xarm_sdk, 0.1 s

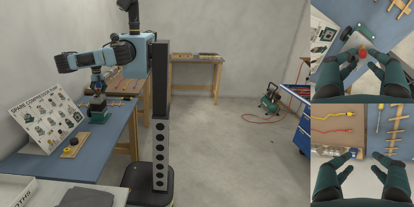R 369 -410 326, 32 -19 -93, 2 98 -19, 44, tips 19 -30 131, 19 30 131, -19 30 131, -19 -30 131. L 333 -35 208, 0 0 -100, -78 -62 0, 26, tips 18 21 131, 19 -21 131, -19 -21 131, -19 21 131. Base. Camera -204 1111 667, 11 -90 -42, -99 -12 0
right.set_servo_cartesian([369.0, -410.5, 326.0, -168.4, 18.7, -177.6])
right.set_gripper_position(332)
right.move_thumb(18.8, -29.9, 130.7)
right.move_index(18.6, 29.9, 131.2)
right.move_middle(-18.6, 29.6, 131.0)
right.move_ring(-18.6, -30.2, 131.1)
left.set_servo_cartesian([333.0, -34.7, 208.5, 179.9, 0.0, -51.5])
left.set_gripper_position(199)
left.move_thumb(18.2, 21.0, 130.7)
left.move_index(18.6, -21.4, 131.1)
left.move_middle(-18.6, -21.1, 131.1)
left.move_ring(-18.6, 21.2, 131.0)
base.move(0.0, 0.0, 0.0)

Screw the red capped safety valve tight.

right.set_servo_cartesian([369.2, -410.6, 325.9, -168.4, 18.7, -177.6])
right.set_gripper_position(334)
right.move_thumb(18.8, -30.5, 130.7)
right.move_index(18.6, 30.2, 131.2)
right.move_middle(-18.6, 29.8, 131.0)
right.move_ring(-18.6, -30.3, 131.1)
left.set_servo_cartesian([327.0, -43.8, 208.1, 179.9, 0.1, -18.5])
left.move_thumb(18.2, 21.6, 130.7)
left.move_index(18.6, -21.3, 130.9)
left.move_ring(-18.6, 21.5, 131.1)
base.move(0.1, -0.1, 0.0)
